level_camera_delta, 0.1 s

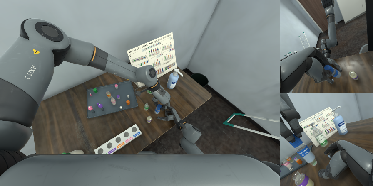R 138 688 289, -89 39 24, 26 0 97, 54, tips 17 11 123, 27 82 125, 6 83 124, -13 40 66. L 111 561 277, 0 100 2, -87 -1 50, 14, tips 18 -31 123, 25 -62 124, 6 -60 124, -14 -43 56. Base. Head 0 57. Camera 727, 0 84 55, 100 0 0

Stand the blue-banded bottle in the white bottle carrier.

R500500500500500500499t500500500i500500500m500500500r500500499 L458480475499500499486t507458477i498523490m500522487r500501500 B500500500
